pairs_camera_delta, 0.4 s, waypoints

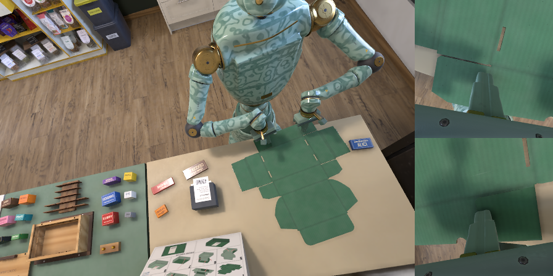R 318 15 1077, 48 50 72, -85 46 26, 0. L 498 -44 1066, 22 61 76, -94 35 -1, 0. Base. Camera 1061, -19 -39 -90

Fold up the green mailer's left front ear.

R: position x=+2 y=+4 z=+7 rotation rx=+0.1 ry=-0.1 rz=+0.1 | L: position x=+72 y=-23 z=-3 rotation rx=+0.8 ry=+1.2 rz=-1.2 grip=+1 | base forward=+0 left=+0 turn_left=+0.0
